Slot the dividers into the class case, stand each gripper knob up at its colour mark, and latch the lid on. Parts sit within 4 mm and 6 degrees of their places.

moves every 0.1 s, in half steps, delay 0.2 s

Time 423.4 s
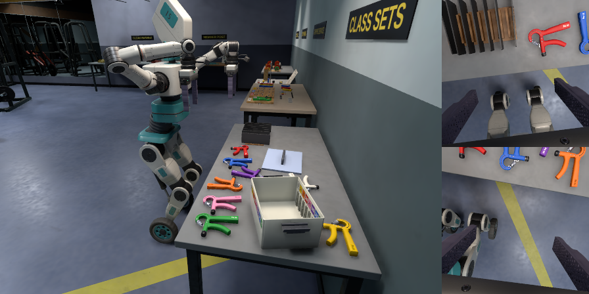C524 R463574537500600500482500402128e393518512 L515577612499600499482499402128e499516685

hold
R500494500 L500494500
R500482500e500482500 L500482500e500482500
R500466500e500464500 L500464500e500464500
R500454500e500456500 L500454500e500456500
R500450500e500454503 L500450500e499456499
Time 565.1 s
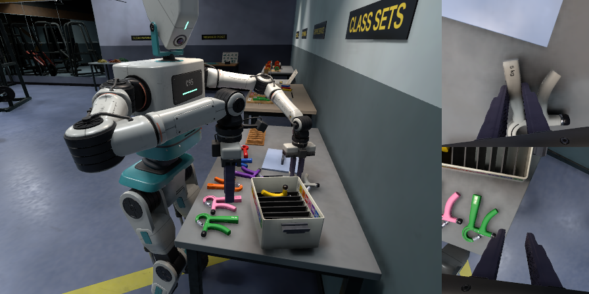C524 R504602395499600500502500400034e442543352 L582647490499600500599501513021e549550550

R509474592501584499500 L464410480484436521500
R509474595500588500500 L454438472484420529500e491482534
R507474596501588501500 L448468470484412535500e493498527
R506474595501588501500 L445488470488410542500e490508530
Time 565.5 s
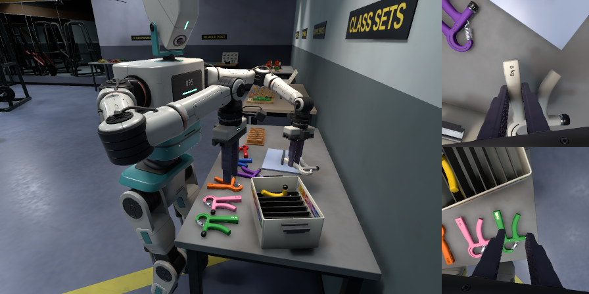C524 R506596416500600499440500420034e460541359 L575625486488598486582517554021e548541559

R507474593501590499500 L445492470491410548500
R509474595501590499500 L445492470495412552500
R509474595503588500500 L447490468499414557500
R507476593503588500500 L448490470503418561500
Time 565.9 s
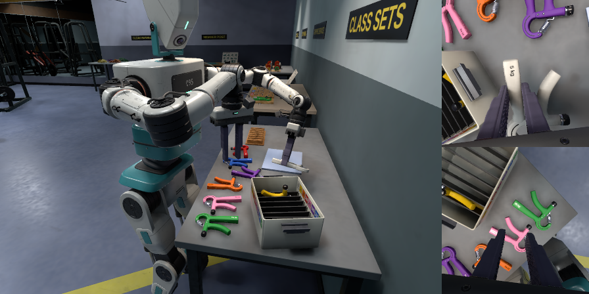C524 R508591435500600499405500467034e473538367 L564623480473591468528539587021e546543564

R507474593501588499500 L448490470505422565500
R509474589500582500500 L447490471509428569500
R507478579501574501500 L445488472513432574500e494514508
R505488554501552499500 L448488472517438578500
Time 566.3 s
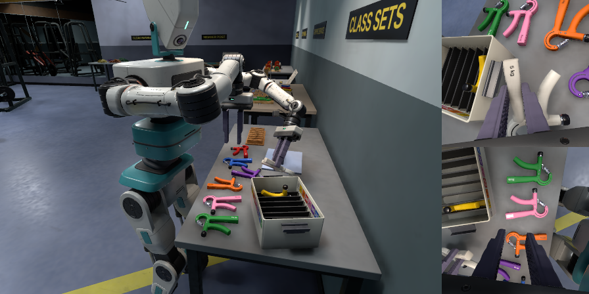C524 R510584458500600499408500540034e490530387 L550621472456572447446527580021e543549569

R501498530501530499500 L448488472520442581500
R501510513 L447486471523448584500
R500518503 L449484471523454587500
R500514500501500499500 L449486474526460589500
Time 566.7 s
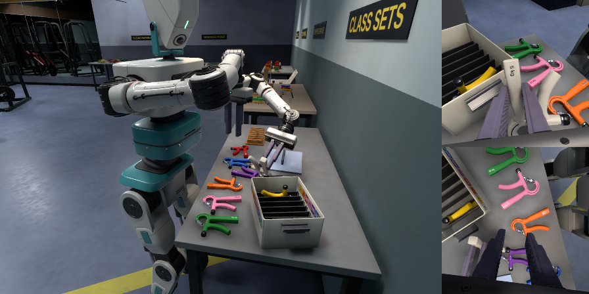C524 R510583466500600499422500563034e493527394 L539618466445550433417471547021e542553570

R500504500 L451486475528466592500
L449484474530472594500
L451486475528478592500
L456486478527486585500
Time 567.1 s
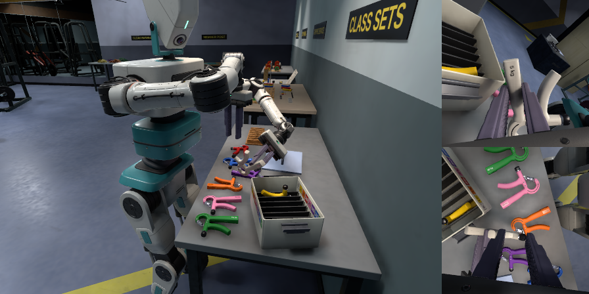C524 R510585467500600500422500563034e493528394 L528615460438523425451414514021e541560568

L462488481524492577500
L475492488516496551500
L486494494508500526500
L496498499504500510500
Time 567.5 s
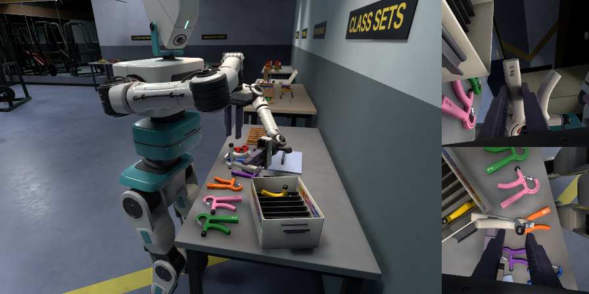C524 R510585466500600500422500563034e493528394 L520612456437502422503400495021e540566565

hold
hold
hold
R497504500
R496510501
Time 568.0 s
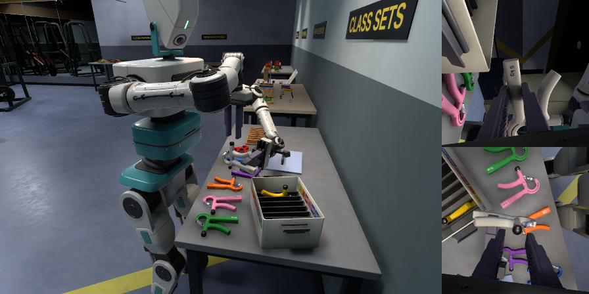C524 R510585466500600500422500563034e493528394 L519612456437500422508401493021e540566564

R496524501500500497500
R497538500
R500542500500500500500
R500540500
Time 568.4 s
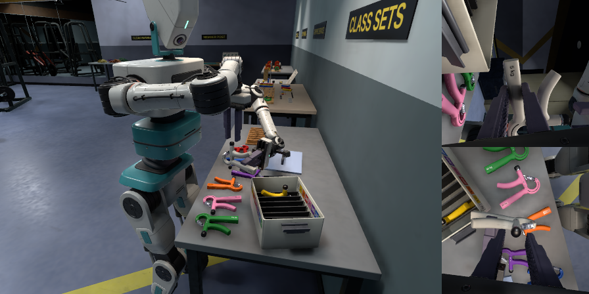C524 R509589467502600500422501563034e493529393 L519612456437500422508401493021e540566564

R500528500
R500514500
hold
hold
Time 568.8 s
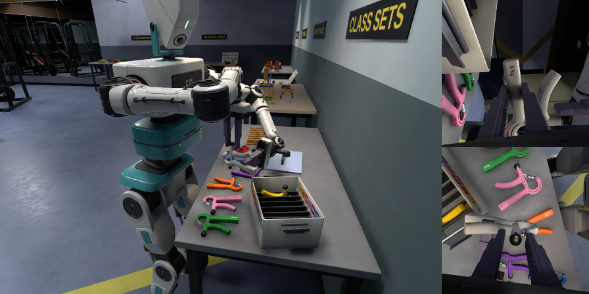C524 R510596467501600500422501563034e494534393 L519612456437500422508401493021e540566564

R500500500500500500466
hold
hold
hold
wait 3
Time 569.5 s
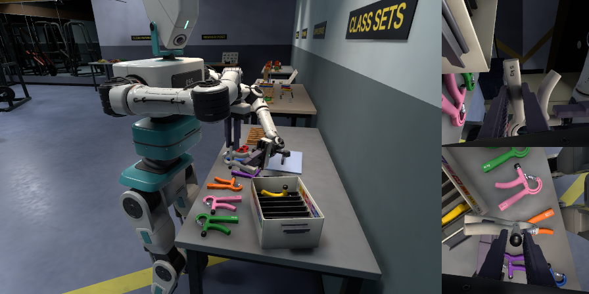C524 R510597467501600500422501563018e494534393 L519612456437500422508401493021e540566564

hold
L500498500500500500513
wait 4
R500500500 L500502500
L501502504
